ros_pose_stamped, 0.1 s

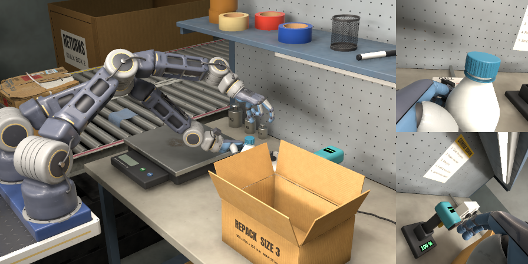R 891 -256 275, 17 -24 -96, 32 -90 28, 59, tips 12 4 104, 20 75 105, 5 75 105, -8 34 56. L 886 -205 103, 14 -83 -55, -99 -17 0, 81, tips 12 10 103, 18 -88 105, 3 -90 105, -11 -90 103. Camera -156 -1332 903, 54 74 -41, 80 -60 -4
right_pose: {position: {x: 0.8906, y: -0.2562, z: 0.2747}, orientation: {x: 0.974, y: 0.175, z: 0.062, w: 0.133}}
right_gripper: {position: 0.0586}
right_thumb: {thumb_x: 0.0122, thumb_y: 0.0036, thumb_z: 0.1040}
right_index: {index_x: 0.0203, index_y: 0.0747, index_z: 0.1051}
right_middle: {middle_x: 0.0055, middle_y: 0.0749, middle_z: 0.1050}
right_ring: {ring_x: -0.0083, ring_y: 0.0339, ring_z: 0.0556}
left_pose: {position: {x: 0.8862, y: -0.2047, z: 0.1034}, orientation: {x: 0.673, y: -0.566, z: 0.365, w: 0.307}}
left_gripper: {position: 0.0806}
left_thumb: {thumb_x: 0.0123, thumb_y: 0.0104, thumb_z: 0.1033}
left_index: {index_x: 0.0178, index_y: -0.0878, index_z: 0.1047}
left_middle: {middle_x: 0.0029, middle_y: -0.0896, middle_z: 0.1053}
left_ring: {ring_x: -0.0106, ring_y: -0.0903, ring_z: 0.1026}

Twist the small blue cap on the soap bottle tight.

right_pose: {position: {x: 0.8941, y: -0.2786, z: 0.2862}, orientation: {x: 0.947, y: 0.237, z: 0.093, w: 0.196}}
right_gripper: {position: 0.0583}
right_thumb: {thumb_x: 0.0123, thumb_y: 0.0038, thumb_z: 0.1041}
right_index: {index_x: 0.0201, index_y: 0.0749, index_z: 0.1052}
right_middle: {middle_x: 0.0055, middle_y: 0.0750, middle_z: 0.1051}
right_ring: {ring_x: -0.0082, ring_y: 0.0339, ring_z: 0.0557}
left_pose: {position: {x: 0.8833, y: -0.1884, z: 0.1092}, orientation: {x: 0.673, y: -0.566, z: 0.365, w: 0.307}}
left_gripper: {position: 0.0801}
left_thumb: {thumb_x: 0.0124, thumb_y: 0.0110, thumb_z: 0.1031}
left_index: {index_x: 0.0178, index_y: -0.0898, index_z: 0.1041}
left_middle: {middle_x: 0.0030, middle_y: -0.0896, middle_z: 0.1047}
left_ring: {ring_x: -0.0105, ring_y: -0.0905, ring_z: 0.1025}
